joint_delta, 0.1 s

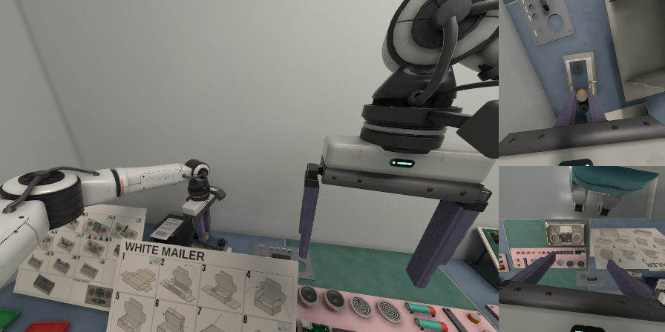R joints 129 24 -94 98 -53 97 -104, 367 -63 1179, 0 0 -100, 0 100 0, 128. L joints 95 41 -106 67 -81 80 -66, 572 326 917, 0 0 -100, -100 1 0, 25. Torso joints 382. Base. Camera 159 28 1389, 88 28 -38, 30 -95 0

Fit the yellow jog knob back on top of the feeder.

L500500500500500499500511 B500500500
